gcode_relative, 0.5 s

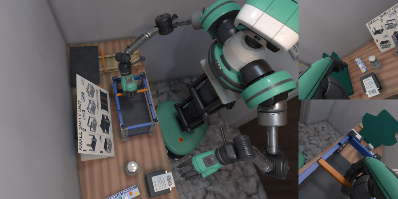R 478 -126 197, -2 2 -100, 0 100 2, 11, tips 15 35 124, 21 61 125, 4 59 125, -12 57 122, -28 58 110. L 398 347 434, 0 0 -100, -100 0 0, 96, tips 15 12 123, 21 -106 124, 4 -106 125, -13 -107 122, -28 -104 102. Base. Camera 671 336 1228, -24 -34 -91, -93 36 10

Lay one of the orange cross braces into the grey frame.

T1 G91 G1 X-0.1 Y-0.8 Z-3.9 A0.0 B0.0 C0.0 S11.8
T1 M100 (thumb) 1.4 -17.1 5.9
T1 M100 (index) 1.1 10.0 3.1
T1 M100 (middle) 0.4 5.8 2.1
T1 M100 (ring) 0.1 3.3 0.7
T1 M100 (little) 0.1 1.0 0.0
